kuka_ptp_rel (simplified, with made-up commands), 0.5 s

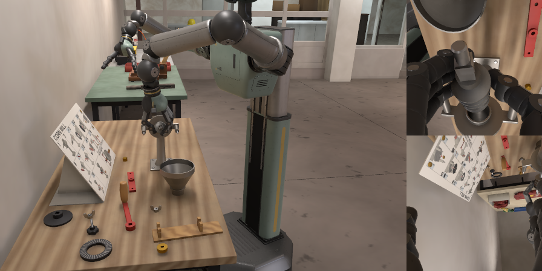R joints 149 95 -121 113 -71 30 -21, 490 -371 398, 45 60 -66, -81 59 -1, 126, tips 0 -75 145, 23 74 147, 0 74 147, -23 74 147. L joints 116 25 -117 99 -68 33 -46, 499 105 240, -19 -9 -98, 87 -49 -12, 29, tips 0 22 143, 23 -9 144, 0 -25 146, -23 -25 147. Torso joints 713. Base. Camera 988 1268 696, -47 -81 -36, -87 50 1

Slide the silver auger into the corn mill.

R: PTP_REL {A1 0.05, A2 -0.07, A3 0.04, A4 -0.04, A5 -0.05, A6 0.05, A7 0.04}
L: PTP_REL {A1 -5.38, A2 3.00, A3 3.05, A4 -0.40, A5 3.29, A6 0.54, A7 -1.16}
L: GRIP(14.0)
